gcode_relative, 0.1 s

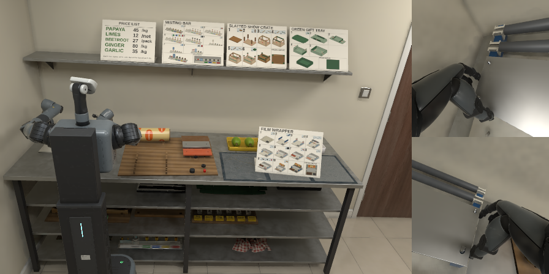R 734 53 79, 3 26 -96, 99 -16 -2, 53, tips 13 -1 124, 28 92 125, 6 44 73, -13 40 66. L 706 424 93, -19 -20 -96, -64 -72 28, 52, tips 17 1 124, 28 -92 125, 6 -44 75, -13 -40 66. Base. Camera -1492 -460 1131, 90 -9 -43, -8 -100 6

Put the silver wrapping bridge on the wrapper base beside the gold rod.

T1 G91 G1 X-0.7 Y0.4 Z-0.1 A0.1 B0.0 C0.2 S53.1
T2 G91 G1 X-0.2 Y0.6 Z-0.2 A0.0 B0.0 C0.0 S47.9
